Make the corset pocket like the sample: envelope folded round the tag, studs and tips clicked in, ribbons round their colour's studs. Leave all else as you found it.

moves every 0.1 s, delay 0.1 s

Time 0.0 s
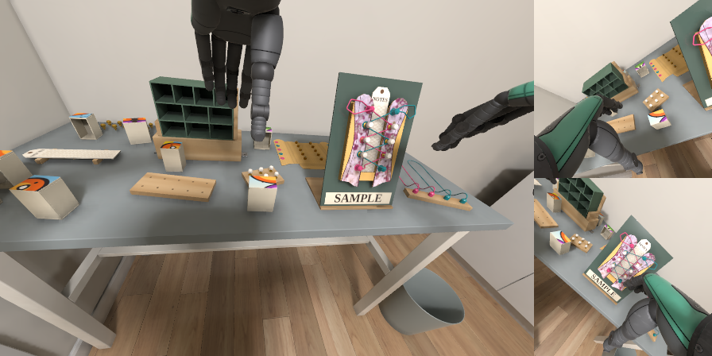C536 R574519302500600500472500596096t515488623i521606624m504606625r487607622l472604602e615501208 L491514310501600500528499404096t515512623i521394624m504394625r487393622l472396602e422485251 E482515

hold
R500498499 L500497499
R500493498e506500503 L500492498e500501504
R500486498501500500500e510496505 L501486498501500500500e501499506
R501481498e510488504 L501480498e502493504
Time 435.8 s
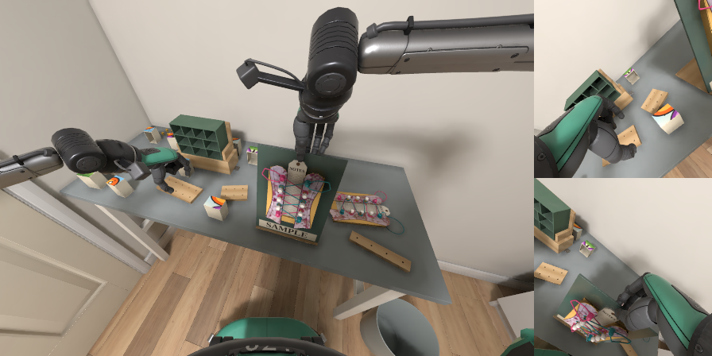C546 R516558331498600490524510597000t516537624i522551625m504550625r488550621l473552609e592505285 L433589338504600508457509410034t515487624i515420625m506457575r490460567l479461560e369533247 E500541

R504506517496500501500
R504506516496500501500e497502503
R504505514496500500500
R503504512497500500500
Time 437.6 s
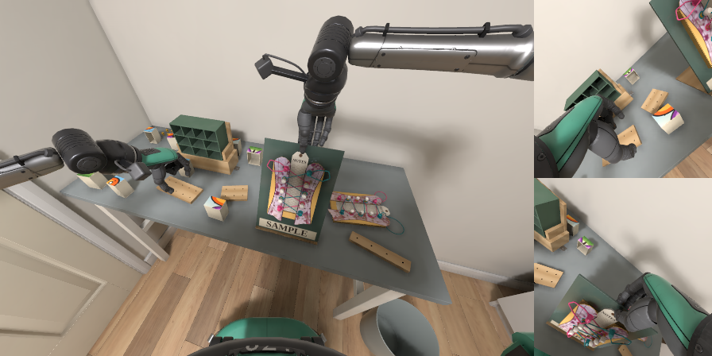C546 R519562343495598480524521595003t516535624i523554625m504553626r487553621l473554609e591508287 L433589338504600508457509410034t515487624i515420625m506457575r490460567l479461560e369533246 E500541

R501500502t500488500i499514500m500514500r500510500l500515500
Rt500485500i499517500m500515499r500512500l500514501
Rt499483500i499517500m500517500r500514501l500517501
Rt499483500i500517500m500518500r500517501l500517500
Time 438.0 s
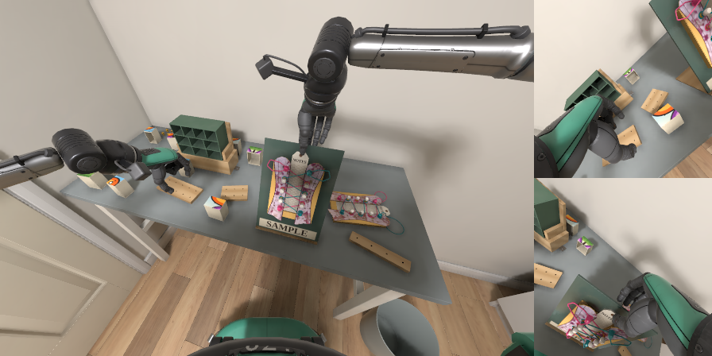C546 R520562344495598480524521595033t516521624i521570625m504569625r487566621l472570610e591508287 L433589338504600508457509410034t515487624i515420625m506457575r490460567l479461560e369533246 E500541

Ri500512500m500514500r500514500l501515499
Rt500495500i500507500r500512500
R500497500
R500487502l500501500
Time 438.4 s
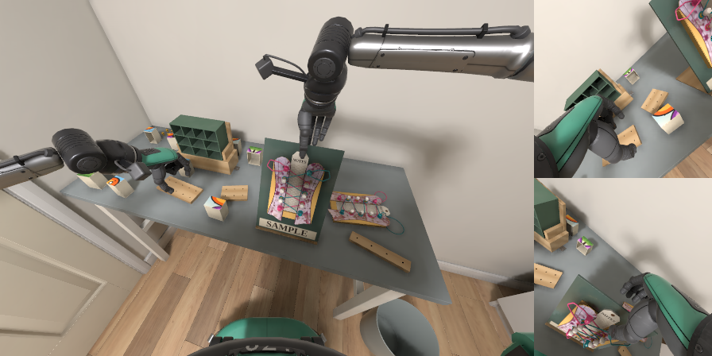C546 R520562344495598480524520595062t515508624i521585625m504585625r487584622l473587609e591508287 L433589338504600508457509410034t515487624i515420625m506457575r490460567l479461560e369533247 E500541

R502475503501500500500
R508470500
R516471494503499499500e511489487
R529478485505498499500e525494477
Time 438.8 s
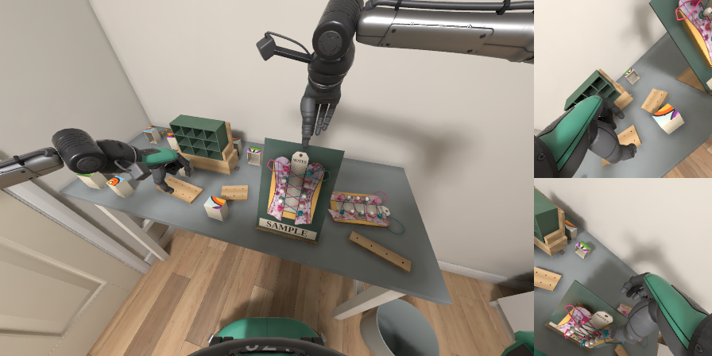C546 R522552344496598481524519595063t515508624i521585625m504586625r487586622l473588609e593504284 L433589338504600508457509410034t515487624i515420625m506457575r490460567l479461560e369533246 E500541

R540486476507498498500e538503467
R546490472508498498500e542509460
R547492472508498498500e541514456
R547497472506498499500e537519453
